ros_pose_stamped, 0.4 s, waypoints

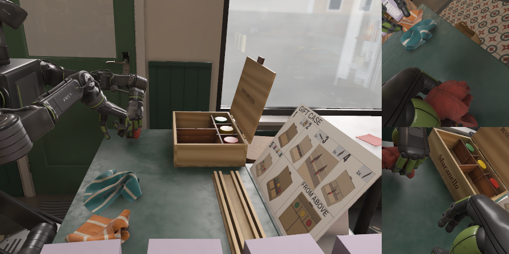R 412 -113 933, -1 0 -100, 82 57 -1, 30, tips 15 24 124, 24 70 125, 6 70 125, -10 40 66, -21 39 60. L 440 101 843, 0 1 -100, 11 99 1, 12, tips 15 -29 124, 24 -56 125, 6 -57 126, -10 -40 65, -21 -39 58. Base. Camera 591 -1037 1347, 9 92 -38, 100 -8 4
right_pose: {position: {x: 0.4124, y: -0.1131, z: 0.9330}, orientation: {x: -0.464, y: -0.886, z: 0.002, w: 0.006}}
right_gripper: {position: 0.0304}
right_thumb: {thumb_x: 0.0153, thumb_y: 0.0243, thumb_z: 0.1243}
right_index: {index_x: 0.0241, index_y: 0.0696, index_z: 0.1252}
right_middle: {middle_x: 0.0063, middle_y: 0.0698, middle_z: 0.1252}
right_ring: {ring_x: -0.0099, ring_y: 0.0404, ring_z: 0.0657}
right_little: {little_x: -0.0213, little_y: 0.0393, little_z: 0.0597}
left_pose: {position: {x: 0.4395, y: 0.1013, z: 0.8427}, orientation: {x: -0.057, y: -0.998, z: -0.004, w: 0.001}}
left_gripper: {position: 0.0124}
left_thumb: {thumb_x: 0.0154, thumb_y: -0.0286, thumb_z: 0.1244}
left_index: {index_x: 0.0240, index_y: -0.0555, index_z: 0.1254}
left_middle: {middle_x: 0.0059, middle_y: -0.0565, middle_z: 0.1255}
left_ring: {ring_x: -0.0097, ring_y: -0.0401, ring_z: 0.0646}
left_little: {little_x: -0.0210, little_y: -0.0389, little_z: 0.0584}
base: {forward: 0.0000, left: 0.0000, turn_left: 0.000}

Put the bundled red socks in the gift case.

right_pose: {position: {x: 0.4125, y: -0.1134, z: 0.9329}, orientation: {x: -0.464, y: -0.886, z: 0.002, w: 0.006}}
right_gripper: {position: 0.0296}
right_thumb: {thumb_x: 0.0153, thumb_y: 0.0244, thumb_z: 0.1243}
right_index: {index_x: 0.0241, index_y: 0.0701, index_z: 0.1250}
right_middle: {middle_x: 0.0061, middle_y: 0.0706, middle_z: 0.1248}
right_ring: {ring_x: -0.0099, ring_y: 0.0405, ring_z: 0.0659}
right_little: {little_x: -0.0211, little_y: 0.0393, little_z: 0.0597}
left_pose: {position: {x: 0.4486, y: 0.1027, z: 0.9356}, orientation: {x: -0.016, y: -1.000, z: -0.003, w: 0.002}}
left_gripper: {position: 0.0093}
left_thumb: {thumb_x: 0.0155, thumb_y: -0.0302, thumb_z: 0.1242}
left_index: {index_x: 0.0236, index_y: -0.0537, index_z: 0.1248}
left_middle: {middle_x: 0.0058, middle_y: -0.0560, middle_z: 0.1257}
left_ring: {ring_x: -0.0098, ring_y: -0.0400, ring_z: 0.0641}
left_little: {little_x: -0.0206, little_y: -0.0388, little_z: 0.0584}
base: {forward: 0.0000, left: -0.0001, turn_left: 0.000}
